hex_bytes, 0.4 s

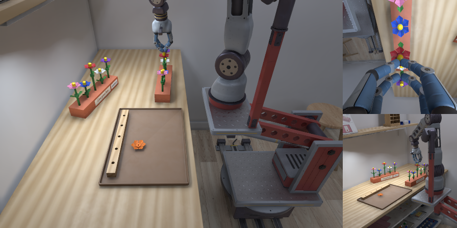R -32 441 1141, 7 98 17, -100 7 5, 0, tips 18 -7 147, 18 8 147, -18 9 146, -18 -7 147. Base. Camera 658, 1 60 80, 100 -1 0

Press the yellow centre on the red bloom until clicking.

81880B88E800800800FFF7FF8517E080078D7CC80079F7D680086F7C9800800800
